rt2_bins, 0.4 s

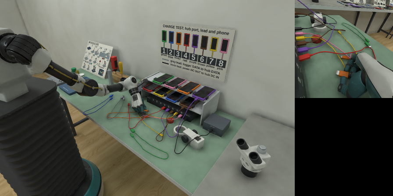R 422 -524 747, 16 -41 -90, -93 -37 0, 4, tips 18 36 106, 18 65 107, 7 43 74, -10 40 66, -22 39 60. Base. Camera -433 -944 1442, 77 36 -52, 41 -91 -4

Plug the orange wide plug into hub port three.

0 128 128 132 128 128 128 254 130 138 122 130 119 122 128 128 124 128 127 125 129 128 124 128 128 128
